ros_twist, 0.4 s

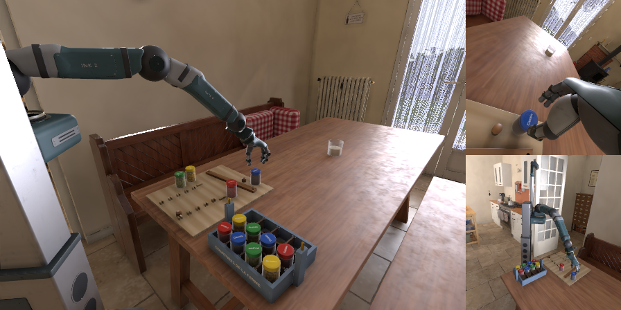R 427 -644 866, 9 4 -100, 35 -94 0, 52, tips 15 13 125, 24 80 126, 6 80 125. Base. Camera -525 -482 1303, 92 -6 -39, -7 -100 -2

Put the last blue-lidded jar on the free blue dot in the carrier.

twist: {linear: {x: 0.001, y: -0.001, z: -0.009}, angular: {x: 0.00, y: 0.00, z: 0.00}}
gripper: {position: 0.052}
thumb: {thumb_x: 0.000, thumb_y: 0.000, thumb_z: 0.000}
index: {index_x: 0.000, index_y: 0.000, index_z: 0.000}
middle: {middle_x: 0.000, middle_y: 0.000, middle_z: 0.000}
cmd_vel: {linear: {x: 0.000, y: 0.000}, angular: {z: 0.000}}
